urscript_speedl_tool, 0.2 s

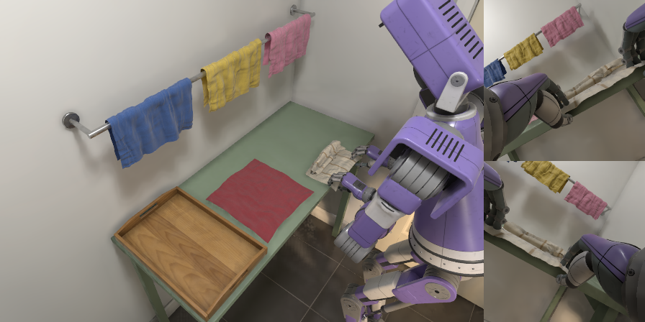R 468 971 1050, -59 70 40, -53 -71 46, 18, tips 15 31 124, 21 64 125, 4 64 125, -13 65 121. L 357 971 915, -48 70 52, 54 71 -46, 20, tips 15 -30 124, 21 -65 125, 4 -64 125, -13 -64 122. Base. Camera 972, -1 68 74, 100 2 0

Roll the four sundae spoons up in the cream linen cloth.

speedl(in_tool([0.000, 0.016, -0.004, 0.00, 0.00, 0.00]), a=5) # right
rq_move(229) # right
set_thumb([0.000, 0.006, 0.004]) # right
set_index([0.000, -0.009, 0.000]) # right
set_middle([0.000, 0.005, 0.000]) # right
set_ring([0.000, -0.005, 0.000]) # right
speedl(in_tool([-0.002, -0.021, -0.006, 0.00, 0.00, 0.00]), a=5) # left
rq_move(215) # left
set_thumb([0.000, 0.000, 0.000]) # left
set_index([0.000, 0.000, 0.000]) # left
set_middle([0.004, -0.008, -0.002]) # left
set_ring([0.000, 0.008, 0.000]) # left
set_base([0.000, 0.000, 0.00])
